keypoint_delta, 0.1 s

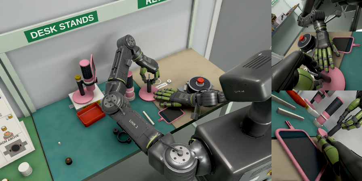R 140 886 749, -26 94 23, -83 -34 45, 33, tips 56 104 75, 27 146 94, 4 157 97, -18 145 97, -40 122 85. L 33 753 814, -2 100 -2, -99 -2 10, 15, tips 15 -30 124, 23 -61 125, 5 -59 125, -10 -43 56, -22 -42 51. Base. Camera 1647, -3 71 71, 100 4 0

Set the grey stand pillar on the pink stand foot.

R495517504510499494533517481t500501500i500483517m503472525r501497504l500500501 L499499498497500505507500502t500503500i500495500m500495500r499500500l500500500 B500500500
